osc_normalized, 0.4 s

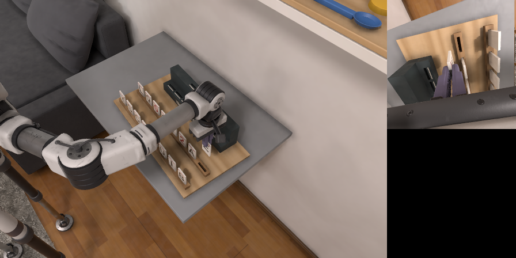R 763 -281 149, 0 0 -100, -100 -5 0, 5. Base. Camera 422 -733 987, 32 50 -81, 84 -54 0

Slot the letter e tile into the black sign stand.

[0.366, 0.220, -0.021, 0.000, 0.000, 0.000, 1.00, 0.000, 0.000, 0.000]
